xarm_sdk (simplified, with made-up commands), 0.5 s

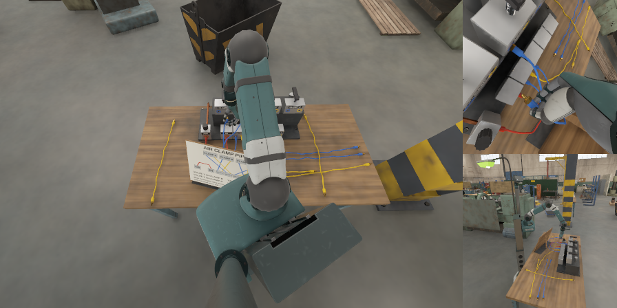R 531 -123 1036, 21 52 -83, -64 -57 -52, 8, tips 15 34 124, 21 59 125, 4 55 125. Base. Head -29 63. Camera -5 143 1811, 40 -22 -89, -48 -88 0
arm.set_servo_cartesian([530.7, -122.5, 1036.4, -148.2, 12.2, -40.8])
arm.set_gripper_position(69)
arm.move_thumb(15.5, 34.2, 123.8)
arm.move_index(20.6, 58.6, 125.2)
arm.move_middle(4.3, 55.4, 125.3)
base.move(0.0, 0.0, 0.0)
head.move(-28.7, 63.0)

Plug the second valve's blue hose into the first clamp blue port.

arm.set_servo_cartesian([592.3, -105.9, 1003.5, -146.2, 11.0, -31.3])
arm.set_gripper_position(0)
arm.move_thumb(17.4, 56.0, 115.0)
arm.move_index(20.2, 44.3, 119.8)
arm.move_middle(4.7, 46.7, 121.1)
base.move(0.1, 0.0, 0.0)
